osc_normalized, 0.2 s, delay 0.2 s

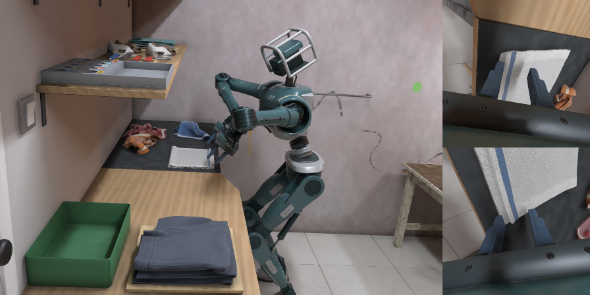R 381 -87 844, 59 1 -80, 80 0 59, 38. L 384 153 846, 60 0 -80, 80 0 60, 37. Base. Camera 475 2026 1516, -6 -95 -31, -100 5 6

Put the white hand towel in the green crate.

[-0.044, -0.001, 0.070, 0.005, 0.208, -0.002, 0.21, -0.045, 0.002, 0.072, 0.005, 0.202, -0.001, 0.20, 0.000, 0.000, 0.000]
